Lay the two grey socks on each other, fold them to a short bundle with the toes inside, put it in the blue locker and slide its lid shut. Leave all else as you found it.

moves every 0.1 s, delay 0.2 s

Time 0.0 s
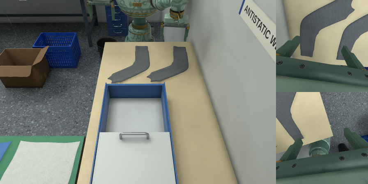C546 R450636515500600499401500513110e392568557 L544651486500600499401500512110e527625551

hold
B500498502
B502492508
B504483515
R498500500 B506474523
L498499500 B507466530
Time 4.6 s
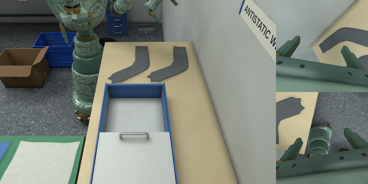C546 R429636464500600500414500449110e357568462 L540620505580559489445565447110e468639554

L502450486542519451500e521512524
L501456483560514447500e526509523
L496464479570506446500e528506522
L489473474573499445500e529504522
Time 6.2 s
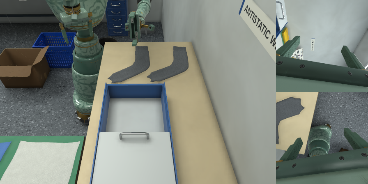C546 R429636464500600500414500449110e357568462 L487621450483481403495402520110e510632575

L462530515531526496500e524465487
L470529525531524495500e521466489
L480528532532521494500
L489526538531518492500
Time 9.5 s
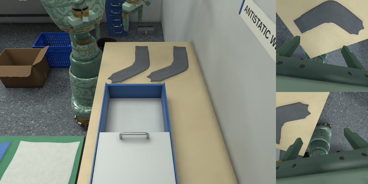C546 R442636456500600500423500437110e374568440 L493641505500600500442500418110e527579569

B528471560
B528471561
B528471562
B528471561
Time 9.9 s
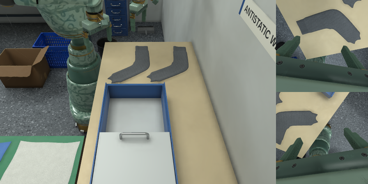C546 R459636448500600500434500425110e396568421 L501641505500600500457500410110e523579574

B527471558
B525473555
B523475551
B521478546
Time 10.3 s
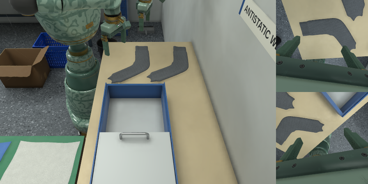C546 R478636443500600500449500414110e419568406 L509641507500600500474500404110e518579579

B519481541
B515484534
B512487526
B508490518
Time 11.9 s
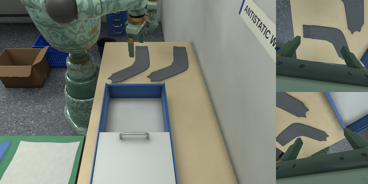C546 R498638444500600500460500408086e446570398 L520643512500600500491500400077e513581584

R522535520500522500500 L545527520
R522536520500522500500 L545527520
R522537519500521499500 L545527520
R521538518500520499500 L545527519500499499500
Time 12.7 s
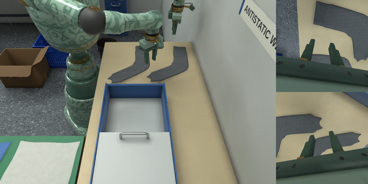C546 R515669458499600500417499444037e461593418 L556666528499600501493500400038e512596581

R503535503 L511542504
R501525501500501499500 L504533501
R500512500 L501517499499500498500
L500505499
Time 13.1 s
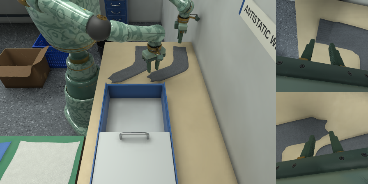C546 R518685460500600500412500452037e462602425 L564684532499600501493501400038e509606571

hold
R499500500
hold
hold
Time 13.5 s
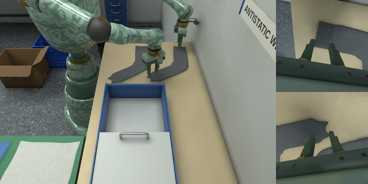C546 R518687460500600500412500452037e461603426 L564687532500600500493500400038e509607571

R500499500
L499499499
hold
hold
hold
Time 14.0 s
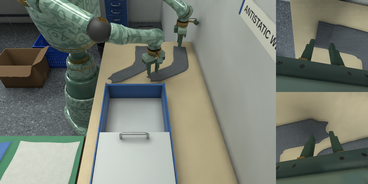C546 R518687460500600500412500452037e461603426 L564687531500600500493500400038e509607571

R502511500 L504509501
R505523501 L509519502
R504526501 L508523502
R502520500 L504519501500501500500
R500511500500501500500 L500511501
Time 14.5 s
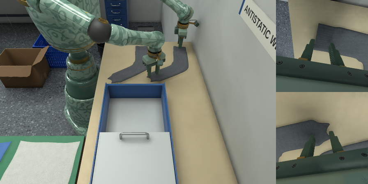C546 R519693460500600500412500452037e462608431 L567692532500600500493500400038e507610562

hold
hold
hold
R499503500500500501490 L500502500501500500490
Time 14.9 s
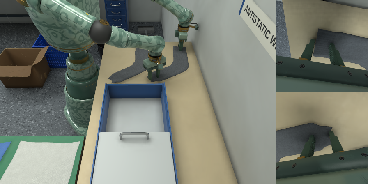C546 R520696460501600500412501453037e462609432 L567695532500600499492499400038e506611557

R499501500500500501490 L500501500501500500490
R498501500500500501490 L500501501501500500490
R498501500499500501490 L500501501501500500490
R498501500499500501490 L499501502501500500491
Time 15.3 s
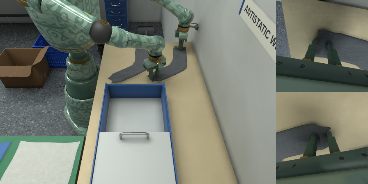C546 R520696461501600500412501452027e462609432 L567695531500600499492499400019e506611558

R499501500 L499501501501499500491
L500501502500499500495
R499501499500500500500 L500501501500500500495
R499501499500500500491
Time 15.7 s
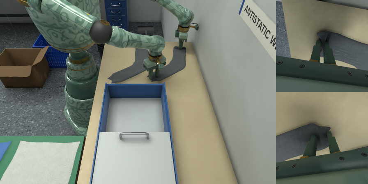C546 R520696461500600500412500452026e462609432 L567695531500600500492500400004e506611558

R499501499500500500491 L499501501
R499501500500500501494
L499501501500500500490
R499501500500500500495
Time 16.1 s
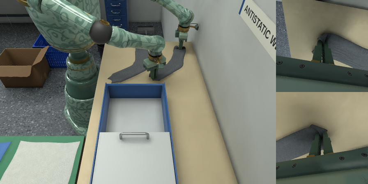C546 R520696460501600500412501452004e462608432 L567695532500600500492500400004e506611558

R498501500500500500500
R498501499
R499499499 L499499501
R499490500 L497490498
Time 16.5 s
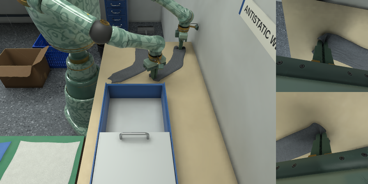C546 R520696461500600500412500452003e462608432 L567695532500600499492499400003e506611559

R498478501 L494478496501499500500
R494466502 L487465493e510481537
R487461501500499500500e497479475 L478460492500498500500e509477540
R477466499500498501500 L467465493
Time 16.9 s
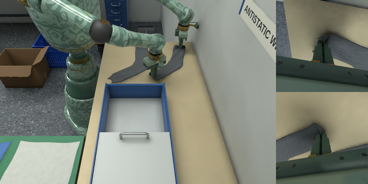C546 R520690461500600500412500452003e462603427 L566689530501600500492500400003e509607570

R468475497500498501500 L458474495500497501500
R461484495500497501500 L453483497500497501500
R457489494500497501500 L450489498500497501500
R455493494500497501500 L448492498500497501500
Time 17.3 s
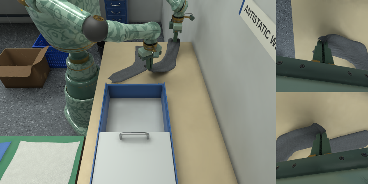C546 R509677460501600500413501450003e457596414 L551676527501600500496500400003e510600585

R455493494500497501500 L448493499500497501500
R455493494500496501500 L449493499500496501500
R457494494 L451493499501496501500
R465495495500498501500 L460494498
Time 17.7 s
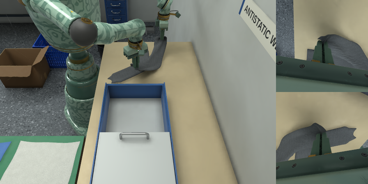C546 R491674458501600500416501446003e449593403 L530673527501600500500500400003e508598594

R475496496500498501500 L471495499500498501500
R487498498 L484497500
R495499500
hold
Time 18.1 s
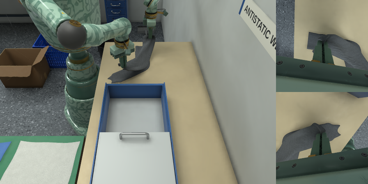C546 R478672456500600500417500444003e443592398 L515671526500600500503500400003e508597596

hold
hold
hold
hold
hold
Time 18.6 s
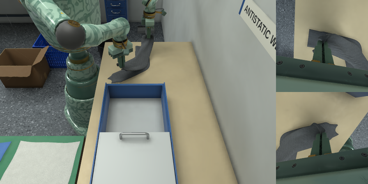C546 R478672456500600500417500444003e443592398 L515671526500600500504500400003e508597596

R496509502 L495509502
R491519505 L491519504
R487527507 L487527506
R485531507 L485531507
R487531506 L486531507
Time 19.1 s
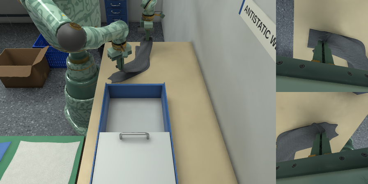C546 R475679458499600500418499443003e443596399 L512678527500600500504500400003e506601596

R489528505 L489528506
R492523504 L492523504
R494519503 L495519503
R497511501 L497510501
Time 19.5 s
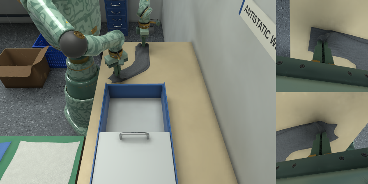C546 R470691460499600500418500443003e443604401 L507690530500600500504500400003e503608597

Re497505500
L500499500
hold
hold
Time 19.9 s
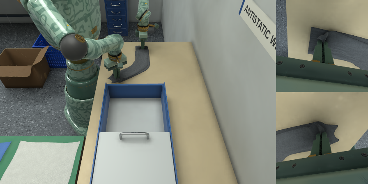C546 R469694460500600500418500443003e442607402 L506693530500600500503500400003e503609597

hold
R499499500500500500540 L500500500500500500540
R499499500500500500540 L500500500500500500540
R500500500500500500533 L499500500500500500540
L499499500500500500513
hold
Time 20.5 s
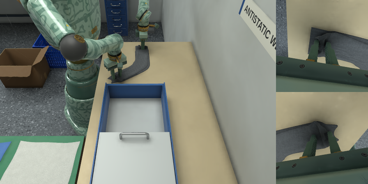C546 R469694460500600500418500443047e442606402 L506693530500600500504500400043e503609597

R498503499501500498500 L500490502
R496508498503500495500 L500478506
R496507498 L499476513
L499483521
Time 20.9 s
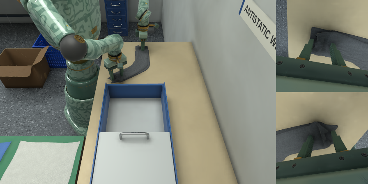C546 R469695460501600501418502443047e439608400 L506690531500600500504500400045e503607598

L499491519
R499502500500500500500
hold
hold
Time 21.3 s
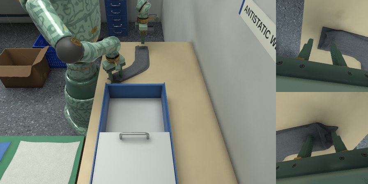C546 R468696459504600503418505444047e438608400 L506684538500600499504499400046e501603605

R499501500500500500460 L500500500
R499501500500500500490
R499501500500500500490
R499501500500500500491
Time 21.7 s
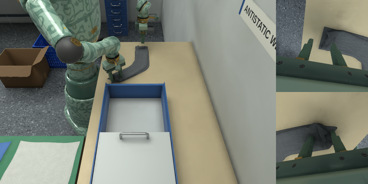C546 R468696459505600503418506444015e438608400 L506684537500600500504500400046e501603605

R499501500500500501490
R499501500500500501495
hold
hold
